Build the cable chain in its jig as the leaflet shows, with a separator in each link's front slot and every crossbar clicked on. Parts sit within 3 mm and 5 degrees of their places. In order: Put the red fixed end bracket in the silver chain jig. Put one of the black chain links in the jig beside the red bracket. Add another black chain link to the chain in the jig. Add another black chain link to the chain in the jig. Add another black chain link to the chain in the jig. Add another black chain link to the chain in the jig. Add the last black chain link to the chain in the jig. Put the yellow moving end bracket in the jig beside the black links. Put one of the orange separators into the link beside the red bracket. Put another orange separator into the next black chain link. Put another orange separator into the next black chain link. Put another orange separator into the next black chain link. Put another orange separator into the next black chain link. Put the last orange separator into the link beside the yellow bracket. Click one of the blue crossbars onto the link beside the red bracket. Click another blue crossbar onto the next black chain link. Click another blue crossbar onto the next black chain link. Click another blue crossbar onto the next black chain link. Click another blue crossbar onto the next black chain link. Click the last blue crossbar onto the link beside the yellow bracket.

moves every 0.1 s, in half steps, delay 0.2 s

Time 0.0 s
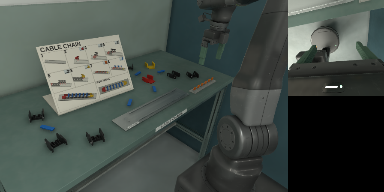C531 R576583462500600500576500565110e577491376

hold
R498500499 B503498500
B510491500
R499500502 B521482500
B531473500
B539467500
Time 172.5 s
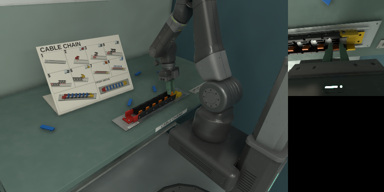C531 R547642492520596481569500572017e546504462

R501506498
R500506500
R499504502
R497500503500500503500
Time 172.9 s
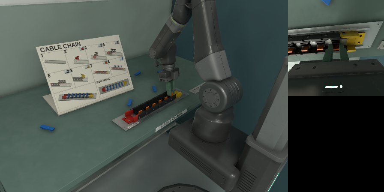C531 R547644492520596481569500572017e546505464

R496500502503500505500
R500500500511500509500
R501502498516500516500
R501502498519500518500
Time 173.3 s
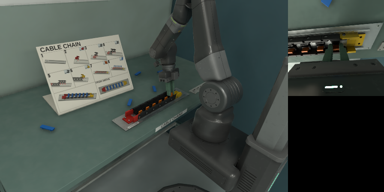C531 R546644492517597484569500572017e547504463

R503504497517500517500
R503506497516500516500
R503506497514500514500
R503502497508500509500
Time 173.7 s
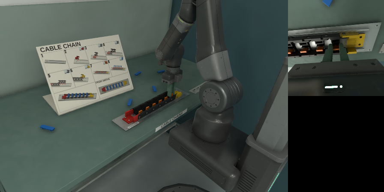C531 R547645492504600496569500572017e550501459

hold
hold
R501500498500500500513
hold
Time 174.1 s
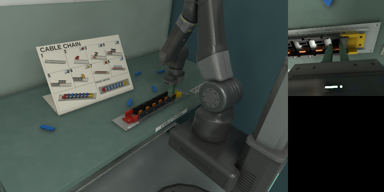C531 R547646491500600500569500572017e552501459

hold
hold
hold
hold
hold
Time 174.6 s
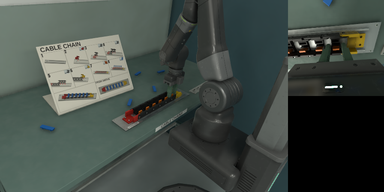C531 R547646491500600500569500572030e552501459

hold
R500490500
R498480499
R497464497500502500500
R490454497500506500500
R472458490500514500500
R449470483500524500503
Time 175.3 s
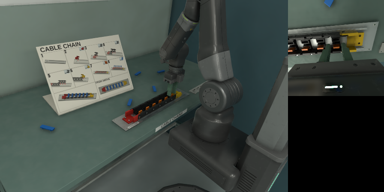C531 R546640491500600500570500572030e556497452

R421482476500538500500
R399492471500548500500
R388500466500552500500
R382504466500556500500
